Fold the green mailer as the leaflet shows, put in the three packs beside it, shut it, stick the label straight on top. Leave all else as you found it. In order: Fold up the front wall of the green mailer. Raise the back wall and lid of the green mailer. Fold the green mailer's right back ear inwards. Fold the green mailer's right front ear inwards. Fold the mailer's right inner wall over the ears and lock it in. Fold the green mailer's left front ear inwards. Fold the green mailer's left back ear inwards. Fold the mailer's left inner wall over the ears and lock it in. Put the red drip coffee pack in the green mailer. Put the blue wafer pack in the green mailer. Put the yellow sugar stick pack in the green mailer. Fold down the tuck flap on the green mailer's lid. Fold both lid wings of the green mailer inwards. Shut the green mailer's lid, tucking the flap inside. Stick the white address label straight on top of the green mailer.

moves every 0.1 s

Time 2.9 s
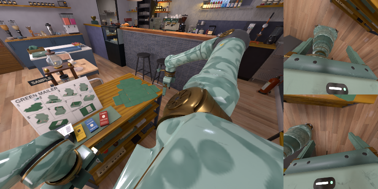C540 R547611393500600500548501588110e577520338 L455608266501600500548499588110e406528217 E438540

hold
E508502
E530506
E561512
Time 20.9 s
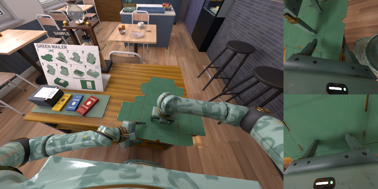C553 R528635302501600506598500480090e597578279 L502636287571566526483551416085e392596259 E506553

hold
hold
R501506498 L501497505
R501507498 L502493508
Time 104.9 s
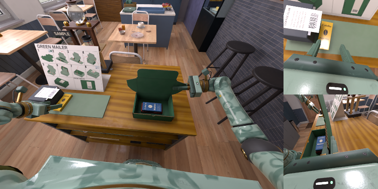C553 R544599337404524514512490599002e601594257 L376618322506577564598508482062e362527234 E506553

L500499500
hold
hold
L491505508498499500500
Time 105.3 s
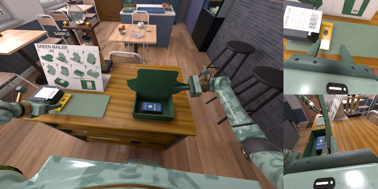C553 R544599337404524514512490599002e601594257 L376618322506577564598508482062e362527234 E506553

L482511515496499501500
L485515515496500501500
L492515512
L498515511499500500500
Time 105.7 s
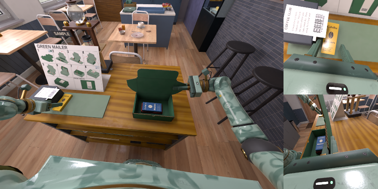C553 R544599337404524514512490599002e601594257 L370624327505580560598508482062e362530242 E506553

L501516511
L502517510
L501516509
L500509505
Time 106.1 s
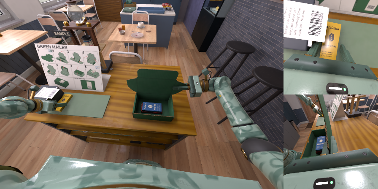C553 R544599337404524514512490599002e601594257 L371631332505580560598507482062e362537247 E506553

L499502502
hold
hold
L500499500500500500497
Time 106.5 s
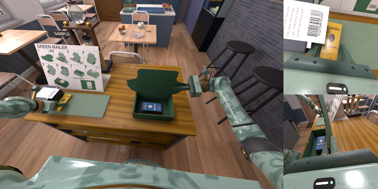C553 R544599337404524514512490599002e601594257 L370632332505580560598508482062e362538247 E506553

L500499500500500500496
hold
L500499500500500500497
hold
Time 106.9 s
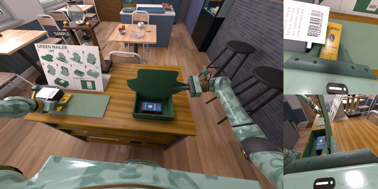C553 R544599337404524514512490599002e601594257 L370632332505580560598508482055e362538247 E506553

L500499500500500500497
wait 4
L500499500
hold
hold
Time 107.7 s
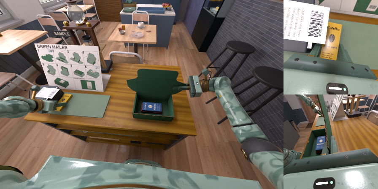C553 R544599337404524514512490599002e601594257 L370631332505580560598507482053e362538247 E506553

L514489495500502500500
L530478490500504500500
L540475491500507500500
L546479494499511500500
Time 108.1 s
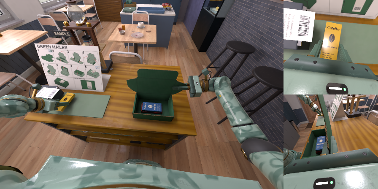C553 R544599337404524514512490599002e601594257 L381624330508580559597508476053e362533244 E506553

L549482496499514499500
L552483497499516499500
L553484497499516499500
L552484497499516499500
